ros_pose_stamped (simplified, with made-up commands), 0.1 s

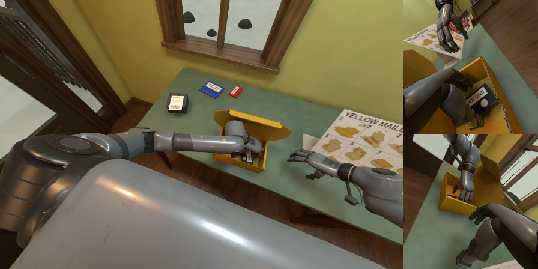R 429 -323 103, 9 12 -99, 50 85 15, 82, tips 17 -2 124, 28 96 124, 6 96 124, -17 96 121. L 442 -106 40, 5 -1 -100, -26 96 -2, 70, tips 17 -3 124, 27 -90 125, 6 -90 125, -16 -90 121. Base. Head 21 60. Camera 113 24 693, 46 18 -87, 36 -93 0
right_pose: {position: {x: 0.4289, y: -0.3229, z: 0.1029}, orientation: {x: 0.263, y: 0.962, z: 0.071, w: 0.025}}
right_gripper: {position: 0.0821}
right_thumb: {thumb_x: 0.0168, thumb_y: -0.0025, thumb_z: 0.1236}
right_index: {index_x: 0.0281, index_y: 0.0963, index_z: 0.1244}
right_middle: {middle_x: 0.0056, middle_y: 0.0960, middle_z: 0.1245}
right_ring: {ring_x: -0.0170, ring_y: 0.0963, ring_z: 0.1213}
left_pose: {position: {x: 0.4424, y: -0.1055, z: 0.0401}, orientation: {x: -0.132, y: 0.991, z: -0.008, w: 0.026}}
left_gripper: {position: 0.0704}
left_thumb: {thumb_x: 0.0165, thumb_y: -0.0029, thumb_z: 0.1237}
left_index: {index_x: 0.0275, index_y: -0.0897, index_z: 0.1250}
left_middle: {middle_x: 0.0056, middle_y: -0.0898, middle_z: 0.1247}
left_ring: {ring_x: -0.0164, ring_y: -0.0898, ring_z: 0.1210}
base: {forward: 0.0000, left: 0.0000, turn_left: 0.000}
head: {pan: 0.368, tilt: 1.050}

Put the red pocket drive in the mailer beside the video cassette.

right_pose: {position: {x: 0.4285, y: -0.3226, z: 0.1032}, orientation: {x: 0.264, y: 0.962, z: 0.071, w: 0.025}}
right_gripper: {position: 0.0823}
right_thumb: {thumb_x: 0.0172, thumb_y: -0.0023, thumb_z: 0.1238}
right_index: {index_x: 0.0282, index_y: 0.0961, index_z: 0.1244}
right_middle: {middle_x: 0.0056, middle_y: 0.0961, middle_z: 0.1245}
right_ring: {ring_x: -0.0166, ring_y: 0.0965, ring_z: 0.1213}
left_pose: {position: {x: 0.4412, y: -0.1052, z: 0.0736}, orientation: {x: -0.132, y: 0.986, z: -0.014, w: 0.100}}
left_gripper: {position: 0.0705}
left_thumb: {thumb_x: 0.0168, thumb_y: -0.0023, thumb_z: 0.1236}
left_index: {index_x: 0.0278, index_y: -0.0899, index_z: 0.1250}
left_middle: {middle_x: 0.0056, middle_y: -0.0900, middle_z: 0.1247}
left_ring: {ring_x: -0.0168, ring_y: -0.0900, ring_z: 0.1210}
